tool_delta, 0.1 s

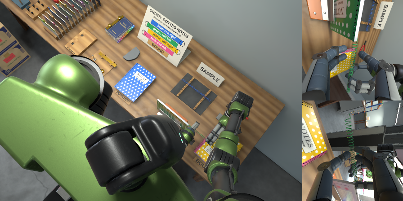R 266 1167 228, -63 28 -73, -23 -96 -17, 8, tips 0 -14 145, 12 12 146, -12 12 146. L 193 1172 282, 44 77 47, 48 -64 61, 28, tips 0 23 145, 12 -22 147, -12 -22 146. Base. Camera 1336, -1 94 35, 100 1 0

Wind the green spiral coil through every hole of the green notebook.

R500500500500500500492t500506498i500496498m500496499 L496500500462499500501t500501501i500500500m500500500 B500500500
